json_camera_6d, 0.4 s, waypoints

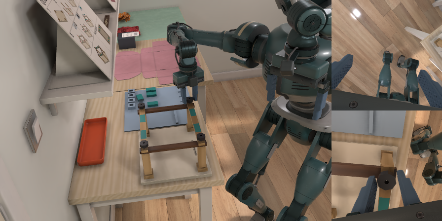R 93 -45 1299, 8 83 55, 91 -29 30, 35. L 302 -14 787, 8 83 55, -65 -37 66, 110. Base. Camera 840, -8 -83 -55
{"right": {"position": [0.093, -0.045, 1.299], "rotation": [-0.407, -0.473, 0.781, 0.909, -0.288, 0.300], "gripper": 0.035}, "left": {"position": [0.302, -0.014, 0.787], "rotation": [-0.757, 0.407, -0.511, -0.648, -0.372, 0.664], "gripper": 0.110}, "base": [0.000, 0.000, 0.000]}

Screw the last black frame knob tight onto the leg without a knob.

{"right": {"position": [0.094, -0.045, 1.299], "rotation": [-0.754, -0.308, 0.580, 0.651, -0.461, 0.603], "gripper": 0.035}, "left": {"position": [0.302, -0.014, 0.787], "rotation": [-0.757, 0.407, -0.511, -0.648, -0.372, 0.664], "gripper": 0.110}, "base": [0.000, 0.000, 0.000]}
